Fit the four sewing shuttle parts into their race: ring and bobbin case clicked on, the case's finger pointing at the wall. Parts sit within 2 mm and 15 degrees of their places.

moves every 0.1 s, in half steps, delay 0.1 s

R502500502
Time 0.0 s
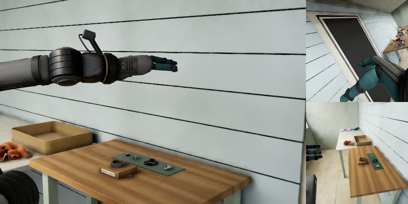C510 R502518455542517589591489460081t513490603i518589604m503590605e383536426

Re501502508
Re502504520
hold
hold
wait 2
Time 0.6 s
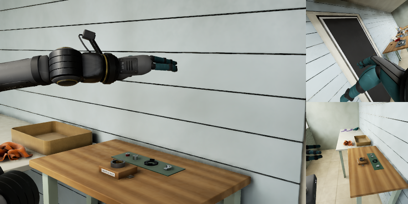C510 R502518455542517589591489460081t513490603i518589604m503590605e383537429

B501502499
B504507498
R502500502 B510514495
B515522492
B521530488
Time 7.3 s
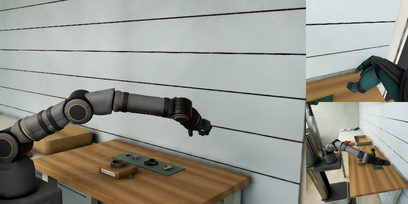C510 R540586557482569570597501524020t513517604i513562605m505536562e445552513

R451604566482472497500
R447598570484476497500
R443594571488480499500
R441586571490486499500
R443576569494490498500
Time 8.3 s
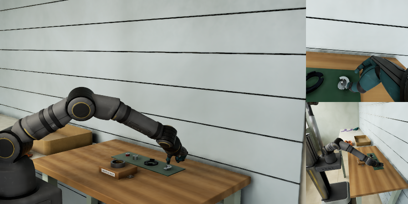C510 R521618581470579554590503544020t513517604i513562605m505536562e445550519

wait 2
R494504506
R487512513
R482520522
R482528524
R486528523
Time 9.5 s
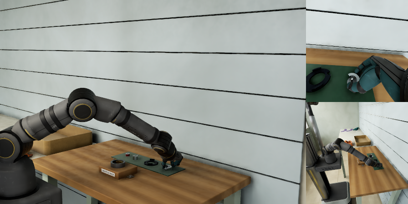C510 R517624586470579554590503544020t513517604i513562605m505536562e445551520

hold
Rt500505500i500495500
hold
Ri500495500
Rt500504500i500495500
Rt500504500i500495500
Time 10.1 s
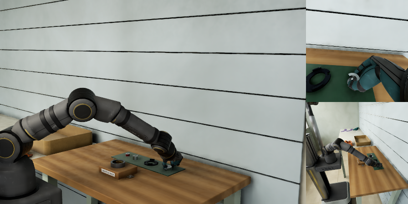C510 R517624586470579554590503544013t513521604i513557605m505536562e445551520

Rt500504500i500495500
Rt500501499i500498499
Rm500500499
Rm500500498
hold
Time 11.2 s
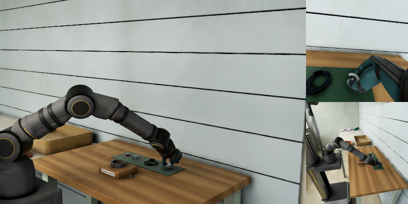C510 R516621586473579555591503540012t513522604i513555605m505536561e443547519

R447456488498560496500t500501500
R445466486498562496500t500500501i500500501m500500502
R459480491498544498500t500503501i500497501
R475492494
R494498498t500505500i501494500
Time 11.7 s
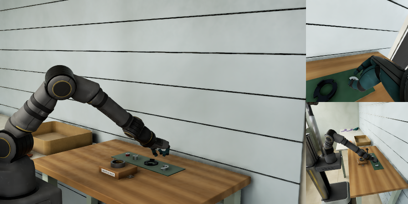C510 R507612584499580561600500502009t513523604i513554606m505536562e429533514

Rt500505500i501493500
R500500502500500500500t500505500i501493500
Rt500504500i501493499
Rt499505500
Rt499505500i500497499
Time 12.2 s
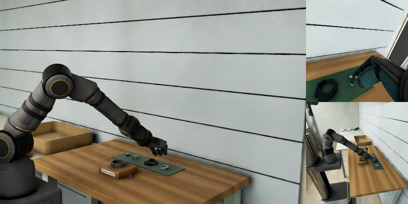C510 R506612584500580560600500499000t513530605i514545606m505536562e429532513

R502498500500498500500t500498500i499507500
R508494495500494502500t500491500i498513500
R517490493500486502500t500485500i498517500
R531494488502478502500i499514500
R539502485502470502500
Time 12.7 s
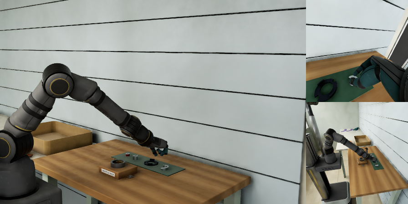C510 R507611583498580560600501502007t513525605i513553605m505536562e428531516

R543518483502464504500
R541526485500466504500
R531532490500472504500
R522528496500482502500
R510518499500490500500
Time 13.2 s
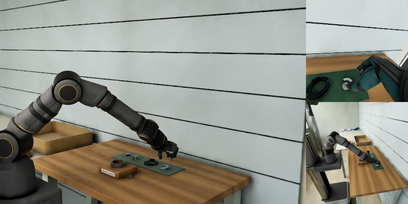C510 R514614580482579559597503524019t512518605i513562605m505536562e436538518

hold
R500502500
hold
hold
R498510506
R497520514
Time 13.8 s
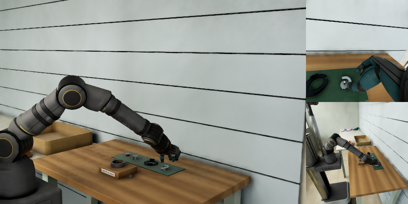C510 R516617580480579558596503529019t512518605i513562605m505536562e438541517

R494530523
R492534527
R492532527
R494528523
R495518514
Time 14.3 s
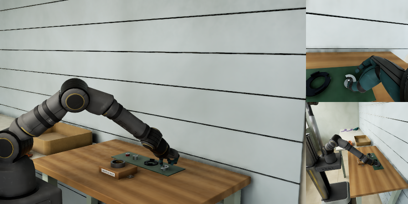C510 R515622584480579558596503528019t512518605i513562605m505536562e440544518

hold
hold
R500500500
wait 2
Rt500507500i500495500
hold
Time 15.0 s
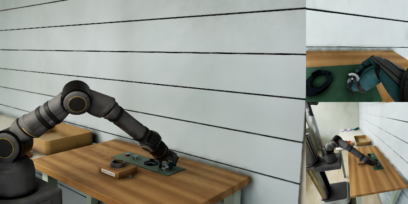C510 R514624586480579558596503528019t512518605i513562605m505536562e441545518

Rt500507500i500495500
Rt500501500i500495500
Rt500503499i500497499
Rt500503499m500500498
Rt500506498i500497499
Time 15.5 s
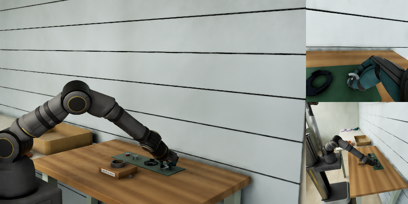C510 R514624586480579558596503529011t513523605i513557605m505536562e441545518

Rt500505499m500500498
Rm500500498
hold
hold
R498486500500504500500
R494470500498508500500
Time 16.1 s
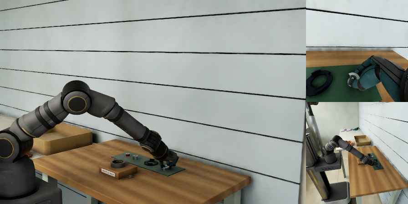C510 R514624586480579558596503528010t513525604i512557605m505536559e441545518

R482454497498520498500
R471448494496532496500
R463452493494542496500
R459460491492544497500
R457468493492546497500
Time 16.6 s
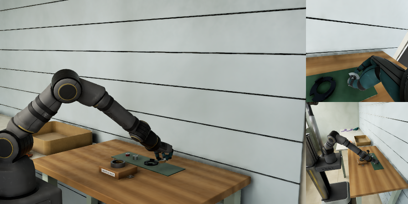C510 R510616585492580559599502510010t513525604i512557605m505536559e434536518

R457474493492546497500e439454521
R459478493490546497500e440460531
R459482493490546499500
R459484493490546499500
R459486493490546501500
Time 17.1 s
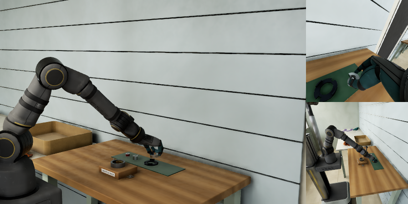C510 R502610583513584553597499476010t513525604i512557605m505536559e421527523

R459486493490546501500
R459488495490546501500
R459488495492546501500
R459490495492546501500
R461492493494546500500
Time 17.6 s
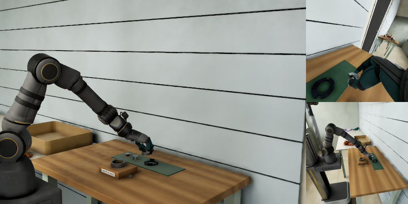C510 R494608581529587540584497446010t513525604i512557605m505536559e414523528

R461492495496548500500
R461494495496548498500
R461494495498548498500
R461496495498546498500
R463496495498546496500
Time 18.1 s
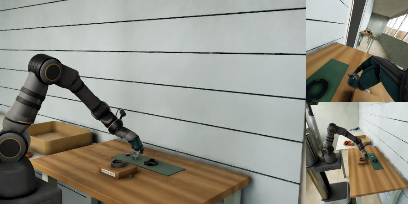C510 R486606579541587526561495421010t513525604i512557605m505536559e414524532

R463496495498546496500
R463498495498546494500
R463500495498546494500
R461502495498546494500
R463502495498546494500
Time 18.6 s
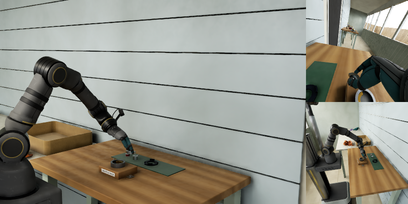C510 R478606578550586509531492405010t513525604i512557605m505536559e416526537

R463502495498546494500
R465504495498546494500
R463506495498546496500
R465510495498546496500
R465514495496544498500
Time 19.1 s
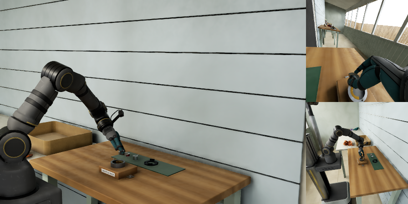C510 R470606576554584490498490401010t513525604i512557605m505536559e420531543

R472518496496538498500
R480522496496528500500
R488516497498516500500
hold
hold
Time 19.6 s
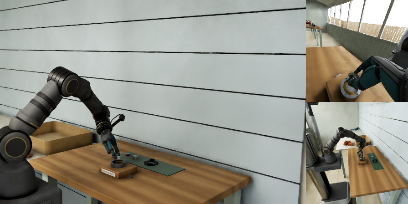C510 R465610575551583477476488404010t513525604i512557605m505536559e423536548

hold
hold
hold
hold
R504500500
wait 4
R500500500500500506500
R502502502501498508500
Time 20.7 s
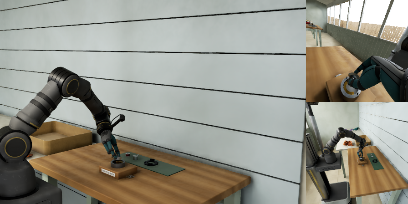C510 R466610575551583477476488404010t513525604i512557605m505536559e424536549

R502506502499498508500
R502512502
R502514500
R502516500
R500516500
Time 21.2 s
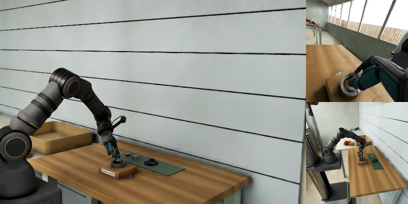C510 R466612575548585477477486404010t513525604i512557605m505536559e425537549

R500514500
R500510500
hold
hold
hold
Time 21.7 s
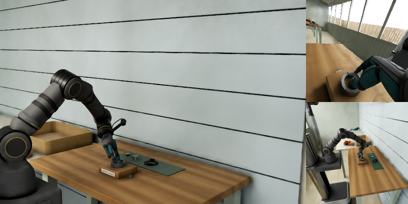C510 R466615575548585477477486404010t513525604i512557605m505536559e425538550

Rt500502500
Rt500501500i500499500
Rt500499500i500501500
Ri500502500
Rt500498500i500502500
Rt500496500i500503500
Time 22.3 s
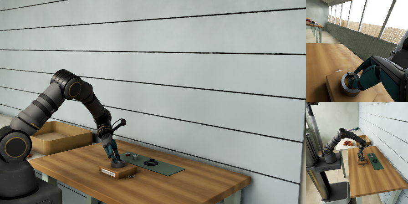C510 R466615575548585477477486404011t512524605i512558605m505536559e425538550

Rt500495500i500502500m500500502
hold
Rt500496500
Rm500500501
Rt500496500
hold
Rt500496500
Rt500496500
